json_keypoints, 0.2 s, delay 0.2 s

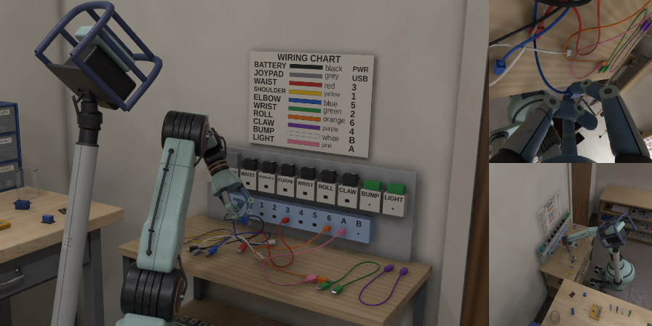R 429 52 126, -15 -58 -80, -19 -78 60, 19, tips 0 28 101, 11 2 141, -12 2 142. Base. Camera -941 -800 652, 83 51 -22, 53 -85 1
{"arm": {"points": [446.9, 121.8, 221.7, 433.0, 67.2, 114.0, 425.7, 37.2, 137.1], "thumb": [0.0, 28.2, 100.7], "index": [11.2, 1.6, 141.0], "middle": [-12.1, 2.3, 141.7]}, "base": [0.0, 0.0, 0.000]}

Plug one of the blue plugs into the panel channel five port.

{"arm": {"points": [430.7, 118.1, 280.7, 441.5, 61.5, 174.8, 445.2, 42.1, 188.2], "thumb": [0.0, 28.1, 100.8], "index": [-5.0, -0.3, 132.1], "middle": [4.8, 0.3, 132.8]}, "base": [0.2, 0.0, 0.000]}
